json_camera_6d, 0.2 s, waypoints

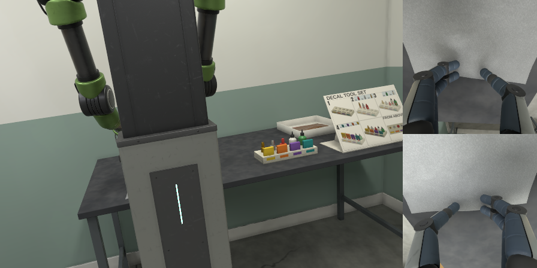R -109 182 1395, 12 96 27, -15 -25 96, 37, tips 0 -28 146, 12 27 147, -12 27 147. L -310 214 1370, 12 95 27, 15 26 -95, 38, tips 0 28 146, 12 -27 147, -12 -27 147. Base. Camera 1331, -12 -96 -25
{"right": {"position": [-0.109, 0.182, 1.395], "rotation": [-0.982, 0.152, -0.113, -0.149, -0.254, 0.956], "gripper": 0.037, "thumb": [0.000, -0.028, 0.146], "index": [0.012, 0.027, 0.147], "middle": [-0.012, 0.027, 0.147]}, "left": {"position": [-0.310, 0.214, 1.370], "rotation": [0.982, -0.155, 0.113, 0.150, 0.256, -0.955], "gripper": 0.038, "thumb": [0.000, 0.028, 0.146], "index": [0.012, -0.027, 0.147], "middle": [-0.012, -0.027, 0.147]}, "base": [0.000, 0.000, 0.000]}

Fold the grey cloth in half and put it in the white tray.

{"right": {"position": [-0.107, 0.190, 1.395], "rotation": [-0.982, 0.152, -0.114, -0.150, -0.253, 0.956], "gripper": 0.037, "thumb": [0.000, -0.028, 0.146], "index": [0.012, 0.027, 0.147], "middle": [-0.012, 0.026, 0.147]}, "left": {"position": [-0.308, 0.222, 1.371], "rotation": [0.982, -0.152, 0.117, 0.152, 0.248, -0.957], "gripper": 0.038, "thumb": [0.000, 0.028, 0.146], "index": [0.012, -0.026, 0.147], "middle": [-0.012, -0.026, 0.147]}, "base": [0.000, 0.000, 0.000]}
